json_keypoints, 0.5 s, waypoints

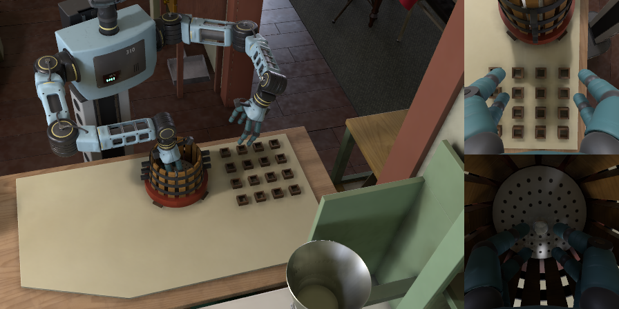R 468 -15 957, 4 8 -100, 98 -17 3, 28, tips 19 -22 131, 19 22 131, -19 21 131, -19 -21 131. L 532 225 1075, -13 -40 -91, -94 35 -2, 90, tips 18 53 131, 19 -53 131, -19 -53 131, -19 53 131. Base. Camera 1499 -645 2455, -49 43 -76, 59 80 7
{"right": {"points": [462.2, -24.4, 1076.8, 443.9, -11.1, 956.5, 491.1, -19.5, 958.0], "thumb": [18.8, -22.2, 131.1], "index": [18.6, 22.0, 131.3], "middle": [-18.6, 21.3, 131.0], "ring": [-18.6, -21.4, 131.1]}, "left": {"points": [547.5, 273.9, 1183.5, 480.3, 244.4, 1073.8, 583.1, 206.3, 1075.9], "thumb": [18.2, 53.1, 130.9], "index": [18.6, -52.7, 131.0], "middle": [-18.6, -53.1, 131.3], "ring": [-18.6, 53.1, 131.2]}, "base": [0.0, 0.0, 0.000]}

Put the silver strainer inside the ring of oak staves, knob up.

{"right": {"points": [456.6, -44.2, 1193.0, 408.7, -25.6, 1071.8, 515.1, -44.5, 1075.1], "thumb": [18.9, -53.5, 131.2], "index": [18.6, 53.0, 131.5], "middle": [-18.6, 52.8, 131.1], "ring": [-18.6, -52.8, 131.2]}, "left": {"points": [547.4, 274.2, 1183.4, 480.1, 244.7, 1073.9, 583.0, 206.6, 1075.9], "thumb": [18.3, 52.6, 131.5], "index": [18.6, -53.2, 131.5], "middle": [-18.6, -53.6, 131.1], "ring": [-18.6, 53.5, 131.1]}, "base": [0.0, -0.1, 0.000]}
